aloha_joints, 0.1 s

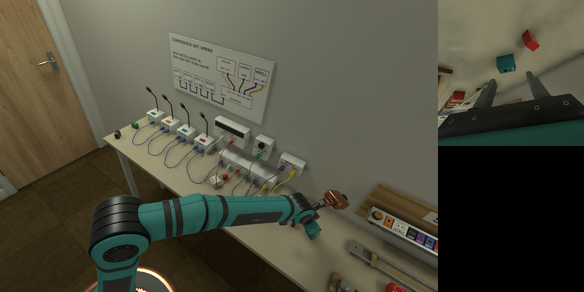R joints 23 9 102 -1 33 3, 795 -321 81, 53 -24 -81, 43 90 1, 63. Base. Camera 180 -367 880, 53 54 -65, 74 -67 5
[0.409, 0.160, 1.778, -0.017, 0.575, 0.045, 0.57, 0.000, 0.000, 0.000]

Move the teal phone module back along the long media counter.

[0.412, 0.173, 1.777, -0.029, 0.563, 0.063, 0.57, 0.000, 0.000, 0.000]
